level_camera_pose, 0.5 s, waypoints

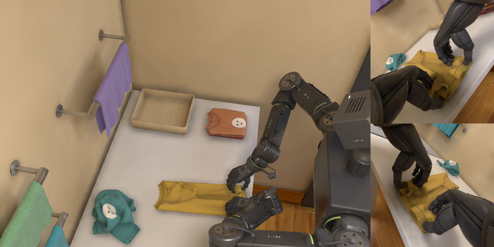R 207 1305 823, -1 100 -9, -97 -4 -25, 26, tips 13 19 104, 17 58 105, 3 58 105, -10 58 102, -23 62 92. L 196 1305 732, 0 99 10, 90 4 -43, 30, tips 13 -19 105, 18 -60 105, 3 -62 105, -10 -60 102, -24 -61 92. Base. Camera 2121, 0 75 67, 100 0 0
R552826456499600491403496475026t500500500i500500500m500500500r500500500l500500500 L549826433500599510590504457030t500500500i500500500m500500500r500500500l500500500 B500500500

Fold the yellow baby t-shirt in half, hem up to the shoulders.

R552827456499600491403497475011t500507500i500490500m500492500r500489500l500492500 L549827433501600510590503457013t500491500i500510500m500508500r500510500l501510500
